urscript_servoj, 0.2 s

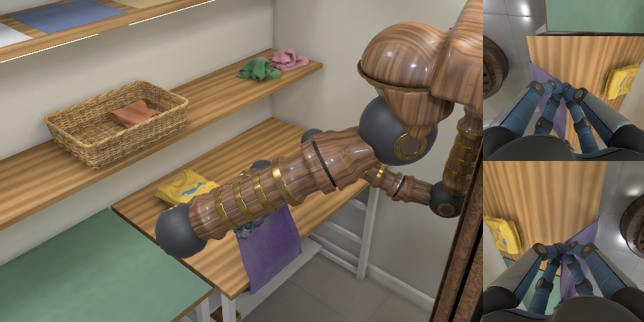R joints -44 -2 25 112 -6 -90 -116, 593 -104 191, 37 0 -93, -65 71 -26, 2, tips 0 -9 180, 10 4 179, 0 12 181, -11 -2 183. L joints 48 63 -120 113 30 -73 -52, 593 128 190, 37 0 -93, 66 71 26, 0, tips 0 6 181, 11 -4 178, 2 -13 184, -11 -2 181. Torso joints 580. Base. Camera -210 918 1196, 59 -59 -55, -72 -69 -3
servoj([-0.7721, -0.0409, 0.4326, 1.9632, -0.1116, -1.5625, -2.0297]) # right
rq_move(253) # right
set_thumb([0.000, -0.009, 0.180]) # right
set_index([0.010, 0.004, 0.179]) # right
set_middle([0.000, 0.012, 0.181]) # right
set_ring([-0.011, -0.002, 0.183]) # right
servoj([0.8394, 1.0936, -2.0960, 1.9731, 0.5254, -1.2739, -0.9085]) # left
rq_move(255) # left
set_thumb([0.000, 0.006, 0.181]) # left
set_index([0.011, -0.004, 0.178]) # left
set_middle([0.002, -0.013, 0.184]) # left
set_ring([-0.011, -0.002, 0.181]) # left
set_torso([0.580])
set_base([0.000, 0.000, 0.0000])

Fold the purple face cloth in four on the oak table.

servoj([-0.7506, 0.0132, 0.4477, 1.8859, -0.1151, -1.5474, -2.0679]) # right
rq_move(255) # right
set_thumb([0.000, 0.025, 0.155]) # right
set_index([-0.033, 0.000, 0.141]) # right
set_middle([0.000, -0.037, 0.139]) # right
set_ring([0.039, 0.000, 0.138]) # right
servoj([0.8132, 1.0939, -2.0753, 1.9015, 0.5637, -1.2299, -0.9524]) # left
set_thumb([0.000, -0.031, 0.154]) # left
set_index([-0.030, 0.000, 0.143]) # left
set_middle([0.000, 0.041, 0.139]) # left
set_ring([0.037, 0.000, 0.139]) # left
set_base([0.000, 0.000, 0.0001])
